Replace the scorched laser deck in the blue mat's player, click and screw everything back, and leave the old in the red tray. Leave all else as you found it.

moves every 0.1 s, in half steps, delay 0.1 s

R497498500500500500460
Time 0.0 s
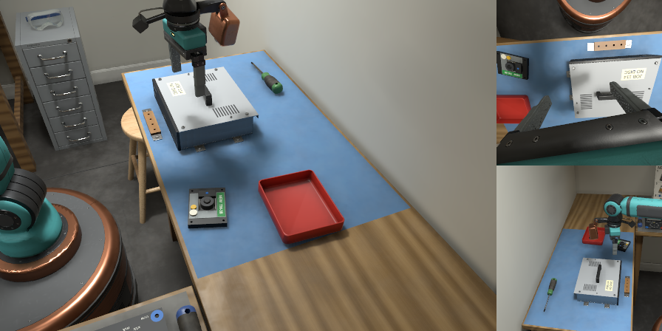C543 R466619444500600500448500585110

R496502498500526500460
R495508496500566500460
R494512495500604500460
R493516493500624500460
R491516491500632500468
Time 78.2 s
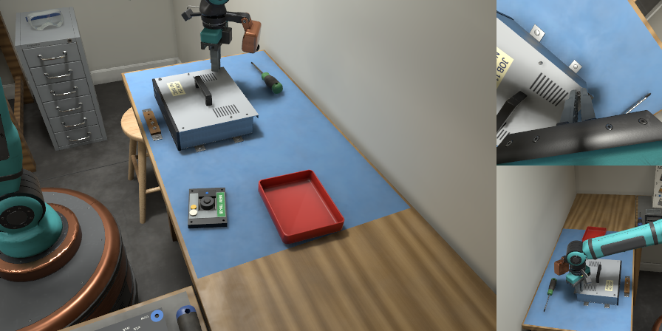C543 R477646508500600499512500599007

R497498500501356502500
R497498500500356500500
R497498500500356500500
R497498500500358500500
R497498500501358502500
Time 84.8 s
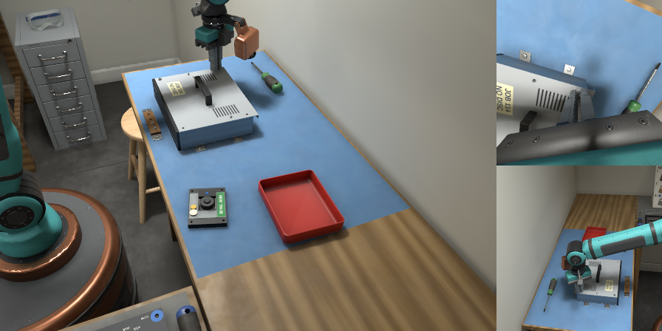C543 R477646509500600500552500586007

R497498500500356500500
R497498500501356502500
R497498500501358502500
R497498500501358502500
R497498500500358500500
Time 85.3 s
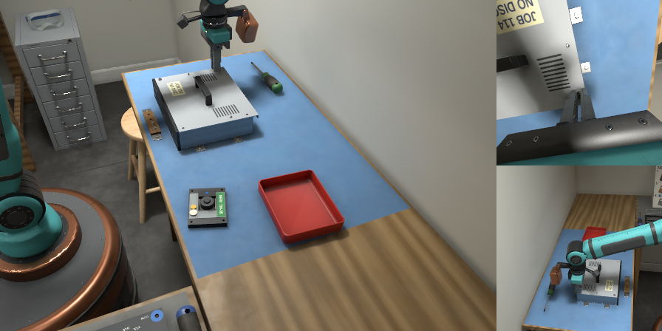C543 R477646508500600500451500587007

R497498500500356500500
R497498500500356500500
R497498500500358503500
R497498500500358503500
R497498500498358501500
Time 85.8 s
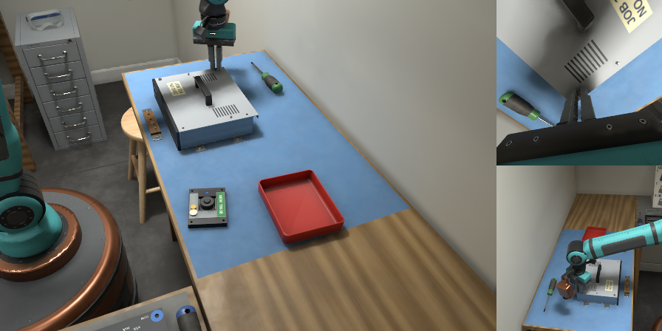C543 R477646508501600500400501502007

R497498500500356500500
R497498500500356500500
R497498500500356500500
R497498500498358501500
R497498500498358501500
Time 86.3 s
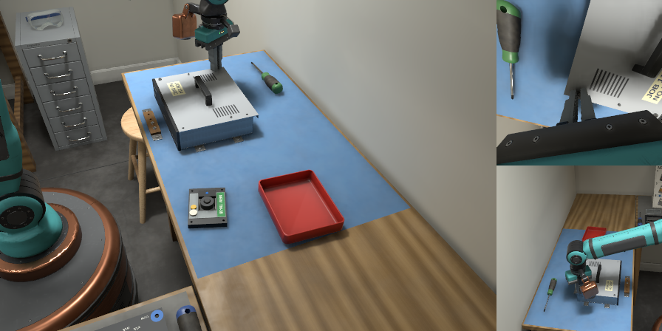C543 R477646508501600500449501414007

R497498500498366501500
R497498500498404501500
R497498500498448501500
hold
R497498500500496500500
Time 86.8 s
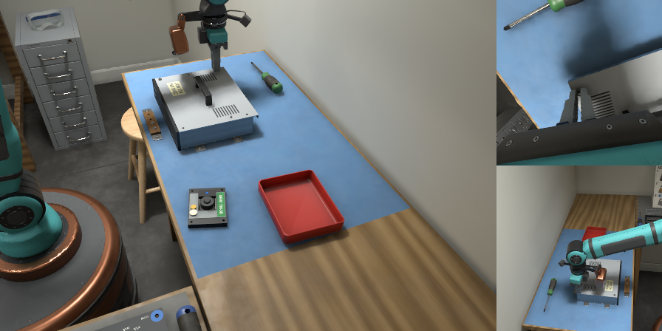C543 R477646508500600500528500404007

hold
hold
R497498500500548500510
R497496500500594500508
R497496500500632500500
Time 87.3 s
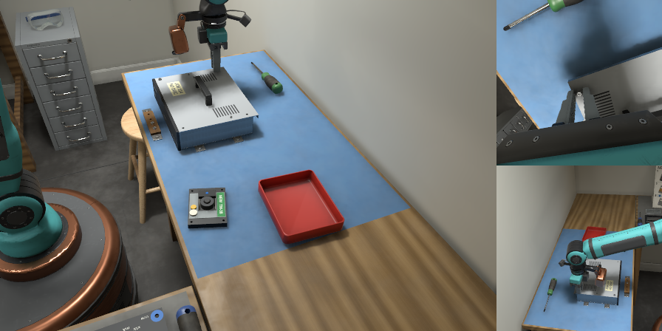C543 R477645508500600500526500403016

R500496500500640500500
R499496498500642500500
R499498498502642499500
R499498498502644499500
R499498498502644499500
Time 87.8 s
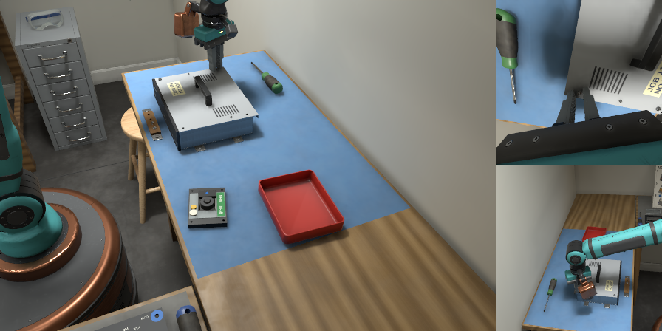C543 R477645509500600499433499425015

R499498498500644500500
R497498500500642500500
R497496500500642500500
R497496500502642499500
R499496498502644499500
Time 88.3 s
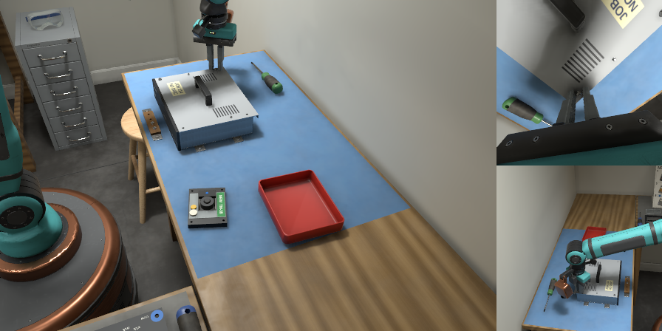C543 R477645509499600499405500531015

R499498498502644499500
R497498500500644500500
R498498501500642500500
R498498501500642500500
R499498498499642498500
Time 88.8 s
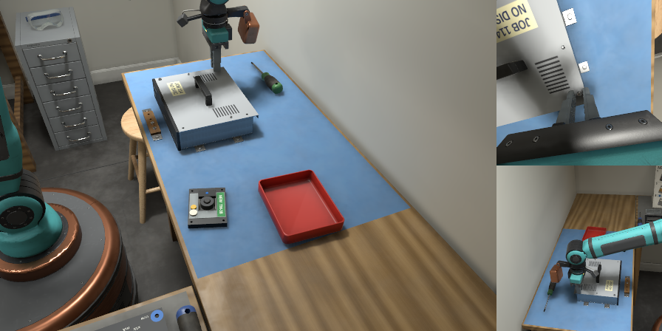C543 R477645509499600500479499598015

R499498498500644500500
R499498498500644500500
R498498501500644500500
R497498500498642501500
R497498500498642501500
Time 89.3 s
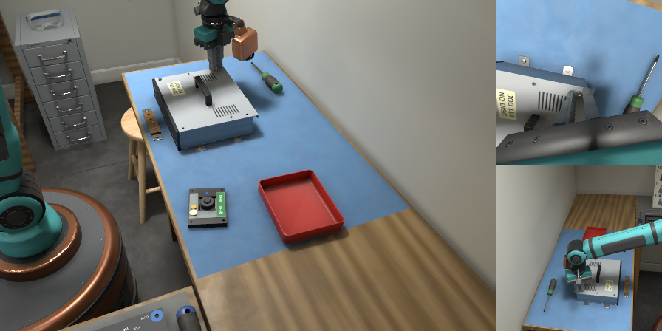C543 R477645509500600501575500567015

R499498498500642500500
R500498500500642500500
R500498500500644500500
R500498500500644500500
R497500500500636500500
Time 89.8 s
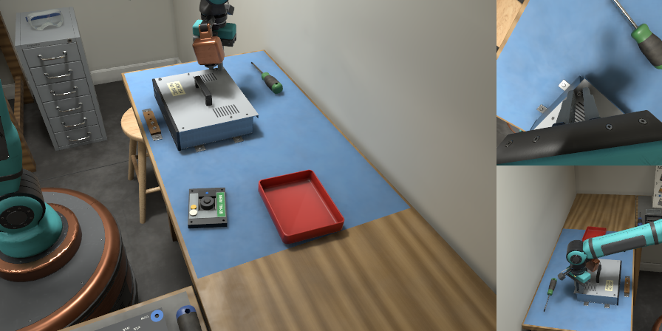C543 R477645509500600500595500469015

R497500500500596500500
hold
hold
hold
R499496498500500500500
